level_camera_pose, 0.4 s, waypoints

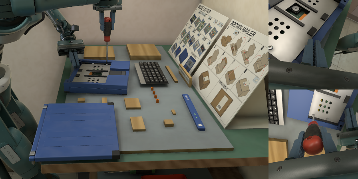R -102 304 1443, 0 100 0, -89 0 -45, 33. L -229 457 1399, 34 56 -75, -91 1 -41, 3. Base. Camera 506, 1 37 93, 100 -3 0
R475576611500600500411500455033 L443614600534556425409501459003 B500500500

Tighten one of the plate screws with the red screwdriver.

R474577611500600500412500548018 L443616600533558425409500459007
